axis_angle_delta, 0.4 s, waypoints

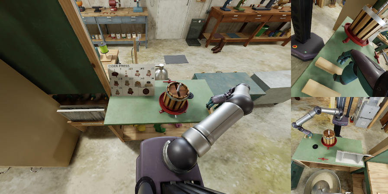R 411 -431 50, -10 1 -99, 3 100 0, 41, tips 15 18 124, 24 74 125, 6 75 125, -10 40 66, -21 39 60. Base. Camera 15 148 773, 59 -2 -81, -3 -100 0

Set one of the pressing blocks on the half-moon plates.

position: 0.0 0.0 -2.1; rotation: -0.54 -0.84 -0.06 0.1; gripper: 3.0; thumb: 0.0 0.5 0.0; index: 0.0 -0.5 0.0; middle: 0.0 -0.5 0.0; ring: 0.0 0.0 0.0; little: 0.0 0.0 0.0
base: 0.0 0.0 0.0
